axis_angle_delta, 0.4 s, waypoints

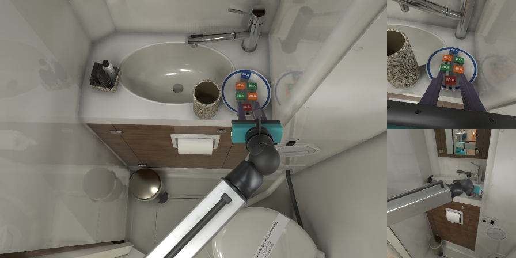R 1080 156 52, 51 54 -67, 72 -69 0, 40. Camera 713 8 999, 20 21 -96, 72 -69 0

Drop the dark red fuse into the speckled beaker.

position: 0.2 0.2 -1.5; rotation: 0.08 -0.85 0.52 0.2; gripper: 3.7
